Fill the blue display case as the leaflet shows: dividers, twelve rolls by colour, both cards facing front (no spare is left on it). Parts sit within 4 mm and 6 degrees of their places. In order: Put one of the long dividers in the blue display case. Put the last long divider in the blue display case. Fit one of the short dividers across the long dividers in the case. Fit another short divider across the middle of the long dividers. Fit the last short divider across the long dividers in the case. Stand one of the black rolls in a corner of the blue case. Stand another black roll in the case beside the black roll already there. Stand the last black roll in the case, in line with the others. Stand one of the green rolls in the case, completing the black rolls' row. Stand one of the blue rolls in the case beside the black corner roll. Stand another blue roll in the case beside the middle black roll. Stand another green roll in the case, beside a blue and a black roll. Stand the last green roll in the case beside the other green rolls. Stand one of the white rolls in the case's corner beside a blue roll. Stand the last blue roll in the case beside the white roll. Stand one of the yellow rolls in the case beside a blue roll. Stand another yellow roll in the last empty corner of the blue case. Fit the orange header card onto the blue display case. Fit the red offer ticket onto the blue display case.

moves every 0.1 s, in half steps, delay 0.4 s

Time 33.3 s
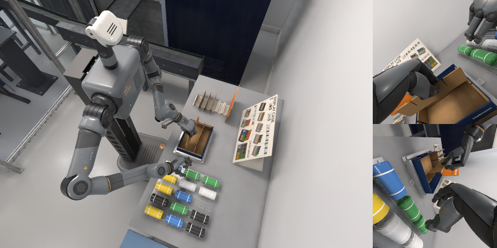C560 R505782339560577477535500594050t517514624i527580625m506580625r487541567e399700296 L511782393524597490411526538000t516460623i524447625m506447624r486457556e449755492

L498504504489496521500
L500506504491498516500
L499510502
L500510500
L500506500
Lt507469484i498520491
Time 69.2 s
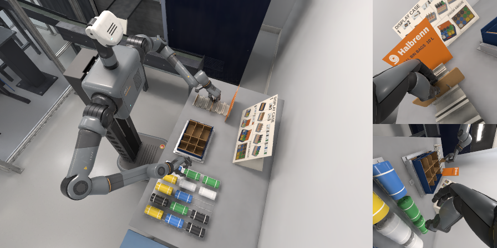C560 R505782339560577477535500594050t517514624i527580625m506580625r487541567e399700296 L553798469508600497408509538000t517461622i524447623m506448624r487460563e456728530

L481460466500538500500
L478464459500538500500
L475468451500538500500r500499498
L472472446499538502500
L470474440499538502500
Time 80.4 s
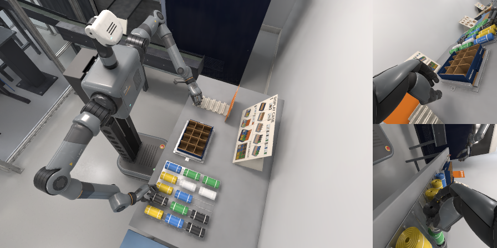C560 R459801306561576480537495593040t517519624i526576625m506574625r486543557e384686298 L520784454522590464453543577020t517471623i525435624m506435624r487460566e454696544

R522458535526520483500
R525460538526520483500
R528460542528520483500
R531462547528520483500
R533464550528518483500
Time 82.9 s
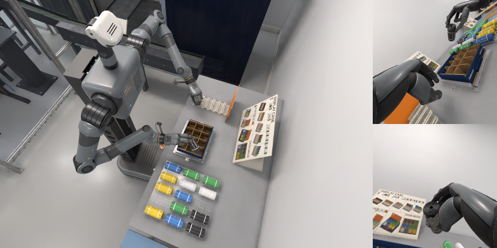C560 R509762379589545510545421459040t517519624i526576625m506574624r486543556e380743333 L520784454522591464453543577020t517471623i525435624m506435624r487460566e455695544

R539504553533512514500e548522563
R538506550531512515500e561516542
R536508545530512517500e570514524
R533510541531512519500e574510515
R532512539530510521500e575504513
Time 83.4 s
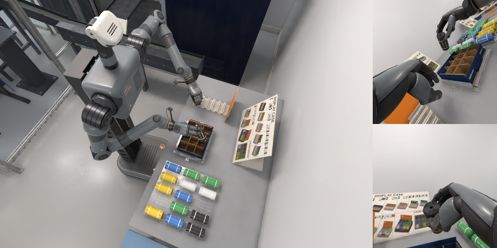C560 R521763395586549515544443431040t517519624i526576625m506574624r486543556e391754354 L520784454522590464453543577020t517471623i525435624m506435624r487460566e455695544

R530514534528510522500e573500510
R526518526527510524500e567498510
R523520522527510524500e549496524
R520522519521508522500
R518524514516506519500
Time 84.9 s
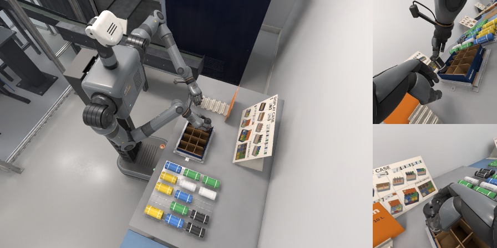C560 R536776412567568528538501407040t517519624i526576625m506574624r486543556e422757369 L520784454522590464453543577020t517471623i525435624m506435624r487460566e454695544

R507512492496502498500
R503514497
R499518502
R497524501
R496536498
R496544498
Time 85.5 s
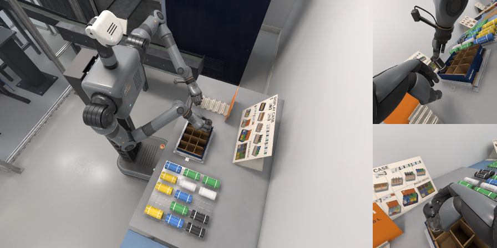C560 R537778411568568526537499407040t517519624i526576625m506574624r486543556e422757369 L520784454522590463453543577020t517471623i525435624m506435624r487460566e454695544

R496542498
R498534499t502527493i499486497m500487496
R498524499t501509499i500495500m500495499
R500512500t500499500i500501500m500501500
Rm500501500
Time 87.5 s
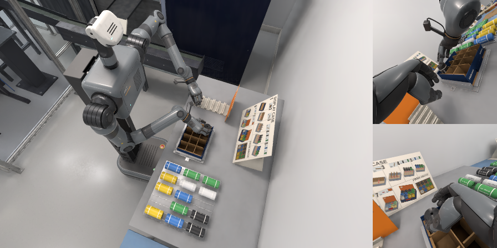C560 R536786410569567527541495409051t517513624i527581625m506581625r487541566e421757367 L520784454522590463453543577020t517471623i525435624m506435624r487460566e454695544

R492472451474478485500
R492474445471480486500
R492476441470480488500
R490478435470482488500
R489482433468482489500
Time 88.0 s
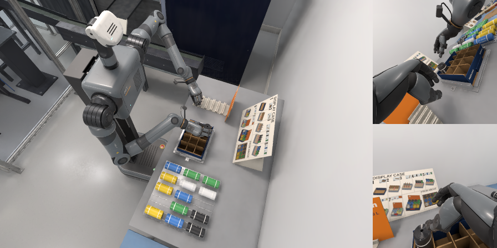C560 R535776400571564529558470425051t517513624i527581625m506581625r487540567e417755348 L520784454522590463453543577020t517471623i525435624m506435624r487460566e454695544

R487488430467484491500
R489488426466486493500
R488490424465486495500
R487494421465486495500
R486496419465486496500
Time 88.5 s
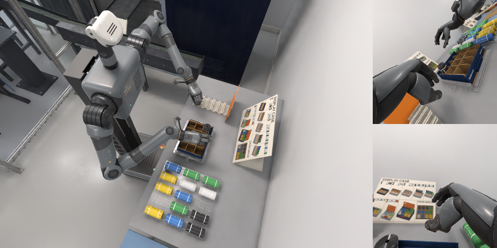C560 R532770383573563524565444449051t517513624i527581625m506581625r487540567e413746327 L520784454522590463453543577020t517471623i525435624m506435624r487460566e454696544

R486498417465486496500
R486500417466486499500
R487502415465488501500
R487504415464488503500
R487508415464488503500
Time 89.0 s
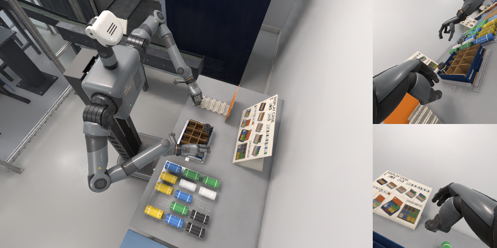C560 R529768361574566512567428480051t517513624i527581625m506581625r487540567e407731310 L520784454522590463453543577020t517471623i525435624m506435624r487460566e454696544

R487510415464486503500
R486512417465486505500e481462488
R486514419467486508500
R487514421467486508500
R488516424467486508500
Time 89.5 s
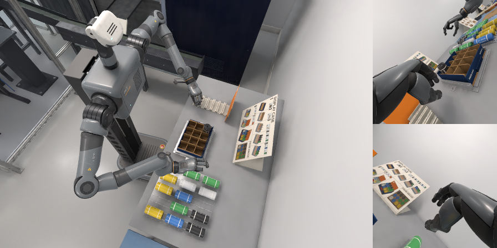C560 R525770337573569499568428513051t517513624i527581625m506581625r487540567e402714300 L520784454522590463453543577020t517471623i525435624m506435624r487460566e454696544

R490518425468486511500
R489520426468484511500
R489522431468484511500
R490524435469482513500
R495520438469480511500
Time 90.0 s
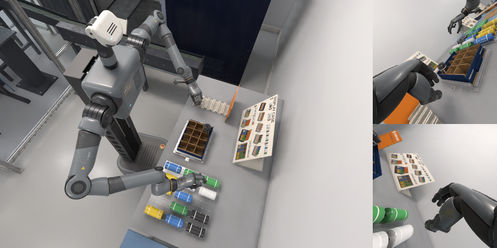C560 R522774315569571487568442545051t517513624i527581625m506581625r487540567e398706298 L520784454522590464453543577020t517471623i525435624m506435624r487460566e454695544

R493524443471478512500
R493526449473476513500
R493526454476476512500
R494528463478474512500
R495530470478472512500
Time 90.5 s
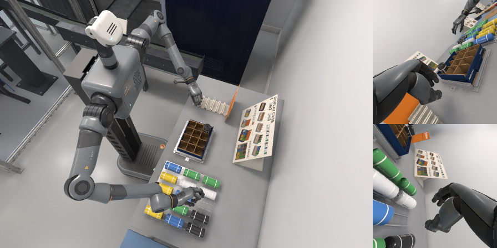C560 R519780297564573477563467570051t517513624i527581625m506581625r487540567e403698295 L520784454522590464453543577020t517471623i525435624m506435624r487460566e454695544

R497530475479470513500
R498532484485474511500
R499530491488480508500
R498528495
R499522497
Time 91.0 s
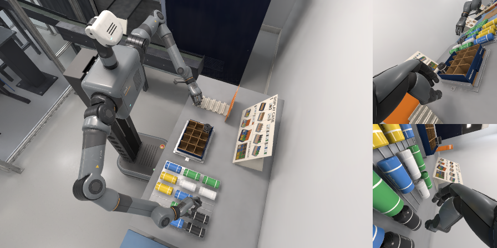C560 R517788286561575476545492589051t517513624i527581625m506581625r487540567e415694294 L520784454522590464453543577020t517471623i525435624m506435624r487460566e454695544

R499514502500500500500
R500506500
R500504500
hold
hold
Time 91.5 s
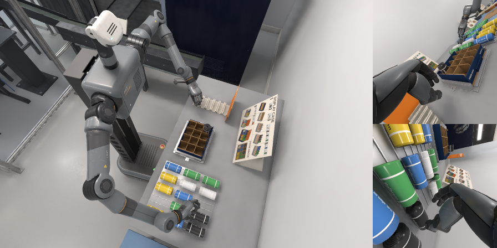C560 R517795284560577478534500594051t517513624i527581625m506581625r487540567e422697295 L520784454522590464453543577020t517471623i525435624m506435624r487460566e454695544

hold
R497520497
R496538494
R497546497
R501540498
R500532500
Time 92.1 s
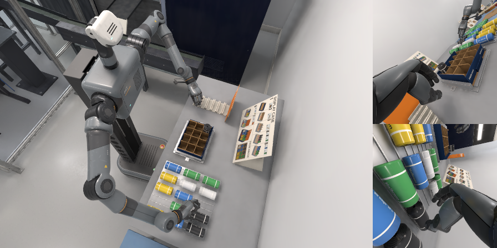C560 R517796284560577478534500594051t517513624i527581625m506581625r487540567e422698295 L520784454522590464453543577020t517471623i525435624m506435624r487460566e454695544

R499524502t500502500i500498500m500498500
R499516502t500505499
R500510500t500502500i500498500m500498500
R501506498t500499500i499494500m500495500
R499506502m500495500
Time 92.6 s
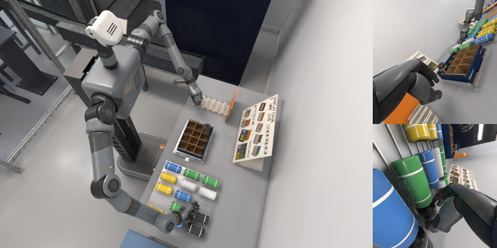C560 R516806283560577478534500594051t517513624i527581625m506581625r487540567e426707298 L520784454522591464453543577020t517471623i525435624m506435624r487460566e454695544

Rt500505499i500497499m500498499
Rt501520497i500494499m500494498r500500498
Rt503532492i499489497m500488496r500500497
Rt503534491i499485497m500485496
R500498500i499483496m500483495r500500497
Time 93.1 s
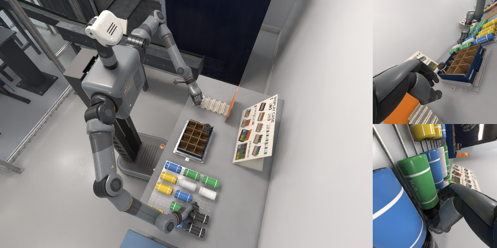C560 R516809283561577478534500594045t517514624i526575625m506576625r487540567e427709299 L520784454522590464453543577020t517471623i525435624m506435624r487460566e454695544

R502490501t503533491i499482496r500500497
R502480501t503533490
R501466503506502496500r500500497
R498452504510506491500
R497448512518512488500
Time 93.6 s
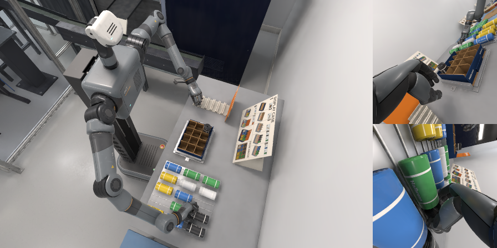C560 R516810283560577478534500594041t517518623i526575624m506576624r487541564e426709299 L520784454522590464453543577020t517471623i525435624m506435624r487460566e454695544

R498450516524514484500t504533490r500501497
R500454522527516481500
R499456528528516479500e467490495
R499458534530516480500
R500460537529516482500r500501499
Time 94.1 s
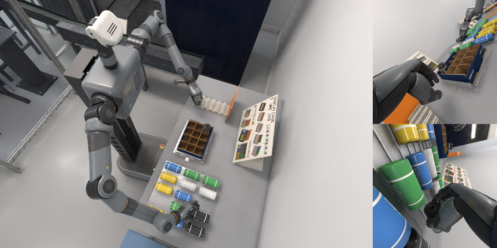C560 R516800284563575481539491592040t516518623i526575624m506576624r487541560e421704296 L520784454522590464453543577020t517471623i525435624m506435624r487460566e454695544

R500460541529516482500
R502462548529514482500
R500464552531514482500
R502466555530514484500
R503468557532514485500
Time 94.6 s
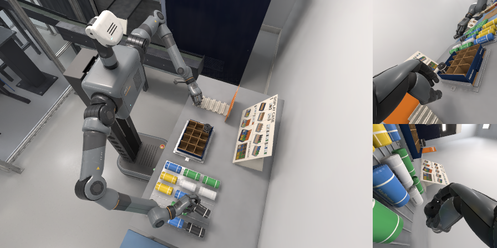C560 R517787292573567489548460578040t517518623i526575624m506575624r487542557e412701295 L520784454522590464453543577020t517471623i525435624m506435624r487460566e454696544

R506468561532514485500e488510504
R504470564531514487500
R505472567533514488500
R504476569534512490500
R504474569534512490500
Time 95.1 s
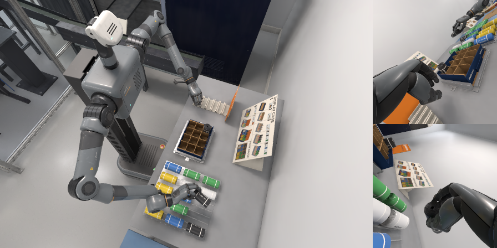C560 R518777307582557497549432555040t517518623i526575624m506575624r486542556e405703296 L520784454522590463453543577020t517471623i525435624m506435624r487460566e454695544

R505476571534512490500
R505480573533512492500
R507482574535512495500e502540516
R507482572535512495500e507544520
R509484573534512496500e507548525
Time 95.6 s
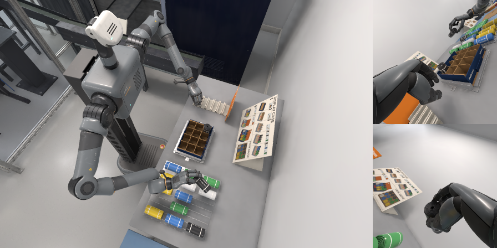C560 R519769325587549502547415523040t517518623i526575624m506575624r486542556e402709298 L520784454522590464453543577020t517471623i525435624m506435624r487460566e454695544

R507486572535512499500
R507488572536512502500
R507490572536512502500
R508494570533512503500
R509494568535510505500
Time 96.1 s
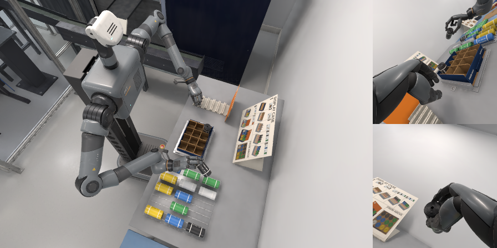C560 R521764345590543506543411488040t517518623i526575624m506575624r486542556e402721303 L520784454522590464453543577020t517471623i525435624m506435624r487460566e454695544

R508496566536510506500
R509498564534512507500e522546548
R509500562532512511500
R510502560533510514500
R510504556533510515500
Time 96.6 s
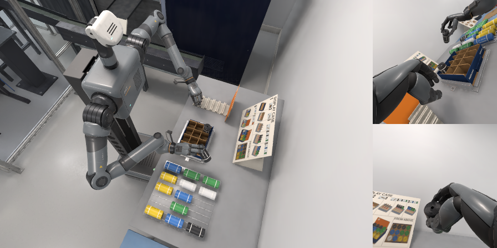C560 R523762365590543510542422454040t517518623i526575624m506575624r486542556e405736314 L520784454522591464453543577020t517471623i525435624m506435624r487460566e454695544

R509506551532512517500
R511510548529512518500
R511512543528512520500
R510512539528510522500
R512516535528510522500
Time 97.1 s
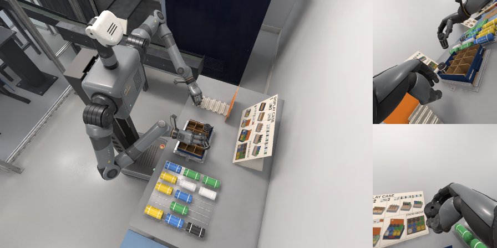C560 R526763381586548515543446428040t517518623i526575624m506575624r486542556e410747329 L520784454522590464453543577020t517471623i525435624m506435624r487460566e454695544

R513518527527510524500
R512520522527510524500
R512522518521508522500
R510526513517506518500
R506524507
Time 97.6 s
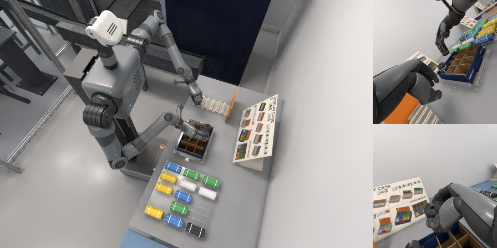C560 R529767393577560520541477412040t517518623i526575624m506575624r486542556e416754344 L520784454522590464453543577020t517471623i525435624m506435624r487460566e454695544

R502520501
R498514499500500500500
R498508499
hold
R500500500
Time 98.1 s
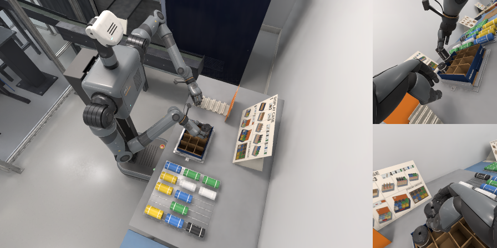C560 R531774398568568527537500407040t517518623i526575624m506575624r486542556e420756352 L520784454522590464453543577020t517471623i525435624m506435624r487460566e454695544

hold
hold
R507502503502500501500
R515506506
R510508506
R504512502
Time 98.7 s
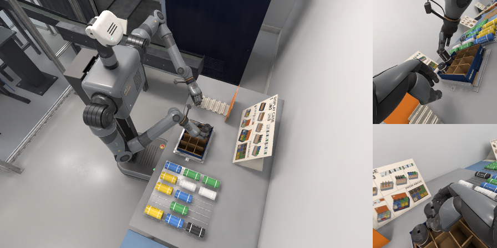C560 R531777398568568527537500407040t517518623i526575624m506575624r486542556e420756353 L520784454522590463453543577020t517471623i525435624m506435624r487460566e454695544

R500518500
R496526498
R496538500
R496546498
R498542499e499500497
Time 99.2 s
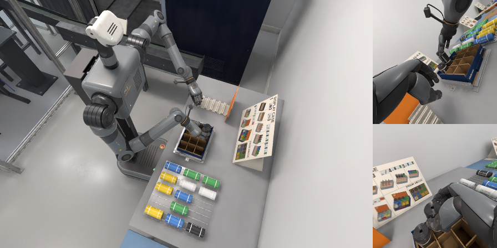C560 R534779399568568527537500407040t517518623i526575624m506575624r486542556e421756354 L520784454522590463453543577020t517471623i525435624m506435624r487460566e454695544

R498532499t503526494i499487498m500487497e502500496
R498522499t501509499i500496500m500495499
R498514499t500499500i500501500m500501500
Rt500499500i500501500
Rt500499500m500501500
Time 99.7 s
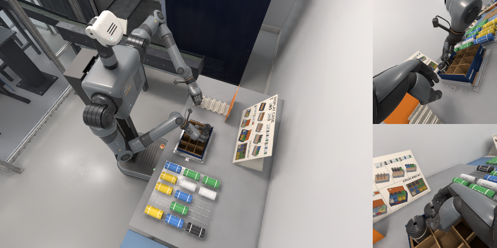C560 R533790399568568527537500407040t517518623i526575624m506575624r486542556e420756354 L520784454522590464453543577020t517471623i525435624m506435624r487460566e454695544

hold
R500500500
Rt501497500i500504500m500504500
R500502500t501496500i500505500r500499504
Rr500497506
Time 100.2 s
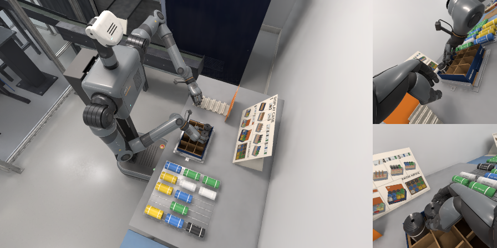C560 R533792399568568527537500407045t516515624i526577625m506577625r486542556e420756354 L520784454522590463453543577020t517471623i525435624m506435624r487460566e454695544

R500496500t500499500i500501500m500500499r500498508
R499488497t500501500i500499500m500499500
R498472495499498497500r500500504
R499460491495494496500
R498456484489484491500r500500502
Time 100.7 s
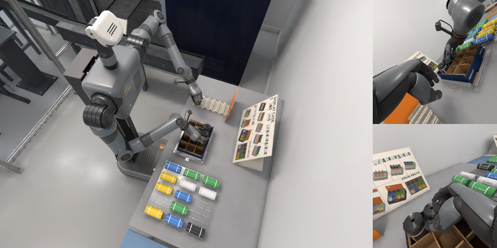C560 R533792399568568527537500407053t517512624i527581625m506581625r487540561e420756354 L520784454522590464453543577020t517471623i525435624m506435624r487460566e454695544

R495458476484476487500
R494462467478474485500
R494466461476474484500
R492468456474476485500
R492472451473478487500
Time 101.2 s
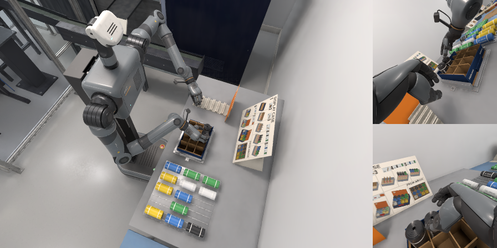C560 R532783396569567529545493411051t517513624i527580625m506580625r487540566e419755349 L520784454522590463453543577020t517471623i525435624m506435624r487460566e454695544

R490474444470478488500
R488476439468480489500
R488480435468482489500
R487484430469484492500
R487486426468484493500
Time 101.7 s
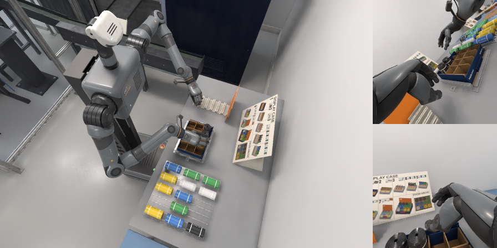C560 R530775384570565529561466428051t517513624i527580625m506580625r487540567e415748330 L520784454522590463453543577020t517471623i525435624m506435624r487460566e454695544

R488488424465484495500
R487492421465486495500
R486494419465486496500
R486496419464486498500
R485496416464488498500
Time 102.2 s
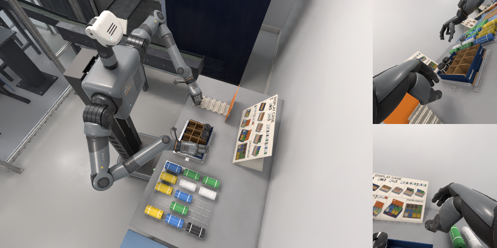C560 R527770365571567521567442454051t517513624i527580625m506580625r487540567e409734312 L520784454522590463453543577020t517471623i525435624m506435624r487460566e454696544

R483500413465488501500
R486504412464486503500
R486506412464486503500
R484508412465488505500
R484508412465488507500
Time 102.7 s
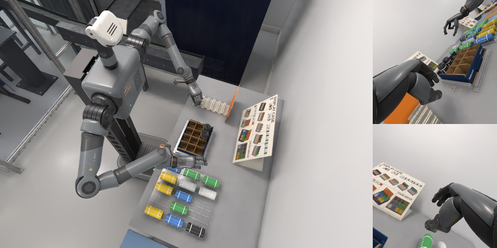C560 R523768342571570507570430486051t517513624i527580625m506580625r487540567e403716301 L520784454522590463453543577020t517471623i525435624m506435624r487460566e454696544

R485510414467486508500
R486514417467486508500
R486516419466486510500
R485516420468484511500
R487518421468484511500
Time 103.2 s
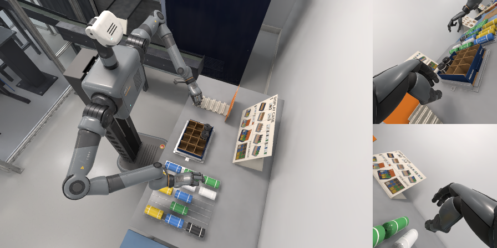C560 R519770317568573492573434519051t517513624i527580625m506580625r487540567e398701296 L520784454522590463453543577020t517471623i525435624m506435624r487460566e454695544

R488520424467484512500
R490520429469482513500
R490522433471480512500
R491524438471478512500
R491524442473476513500
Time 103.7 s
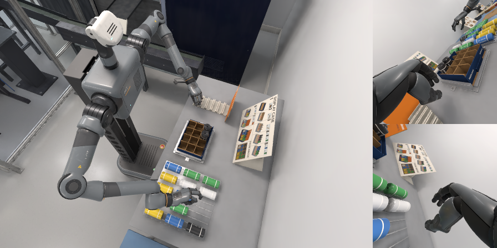C560 R515775295563575479573452548051t517513624i527580625m506580625r487540567e396697296 L520784454522590463453543577020t517471623i525435624m506435624r487460566e454695544

R491524447476474512500
R492526456477472510500
R492530462478470511500
R494530467480468511500
R496530472483468510500
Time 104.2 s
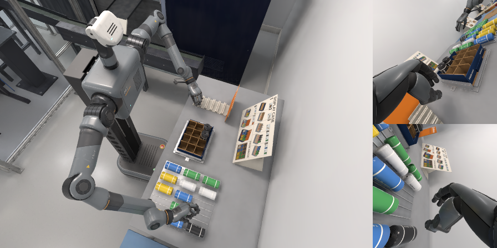C560 R512782277559576472564477573051t517513624i527580625m506580625r487540567e405693294 L520784454522590464453543577020t517471623i525435624m506435624r487460566e454695544

R499532482488472508500
R499532491491478505500
R500526496
R499520497
R498514499500500500500
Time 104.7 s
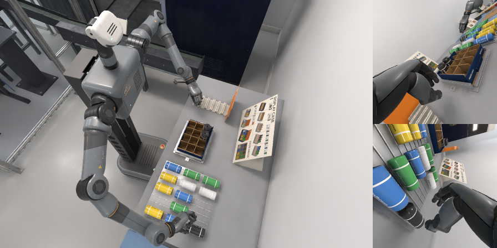C560 R510790268560576475541497591051t517513624i527580625m506580625r487540567e417697294 L520784454522590464453543577020t517471623i525435624m506435624r487460566e454695544

R499510502
hold
hold
R500500500
hold
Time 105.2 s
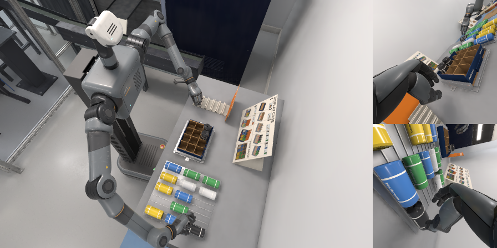C560 R510796267561576478534500594051t517513624i527580625m506580625r487540567e422703296 L520784454522590464453543577020t517471623i525435624m506435624r487460566e454695544

R500502500
R499518497
R497536497
R499542497
R500540500
R500532500
R500524500t500502500i500498500m500499500
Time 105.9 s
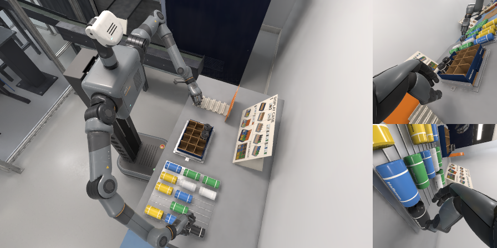C560 R510798267561576478534500594051t517513624i527580625m506580625r487540567e423705297 L520784454522590463453543577020t517471623i525435624m506435624r487460566e454695544

R500516500t500505500m500498500r500500499
R500510500t500502500i500498500m500498500r500501500
R500508500t500505500i500495500m500495500r500501500
R500506500t500504500i500495500m500495500
Rt500502500i500499500m500499500r500499500
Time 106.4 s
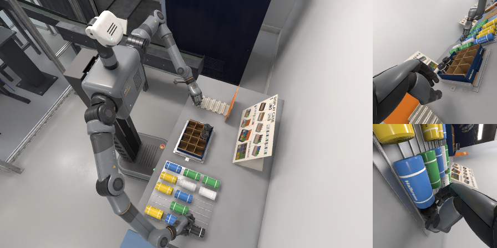C560 R510808267561576478534500594050t517513624i527580625m506580625r487540567e427714301 L520784454522590464453543577020t517471623i525435624m506435624r487460566e454695544

Rt501514498i500494499m500495498r500499498
Rt502527493i499488497m500489496r500500497
R500502500t503533490i499484496m500485495r500500497
Rt503530492i499485497m500486496r500500497
Ri499484497m500485496r500500497
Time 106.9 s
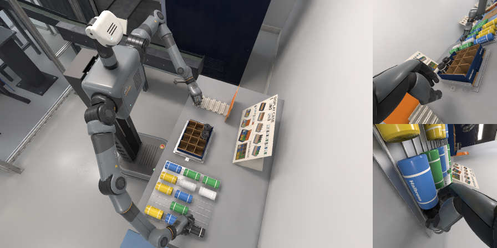C560 R510809267561576478534500594044t517516624i526576625m506576625r487541567e428716303 L520784454522590463453543577020t517471623i525435624m506435624r487460566e454695544

R500496500t504532491i499483497m500484496r500500497
R500488500t504533490i499482496m500483495r500500497
R500472500503500499500t504534490r500500497
R498458504507504494500
R499450508512508487500
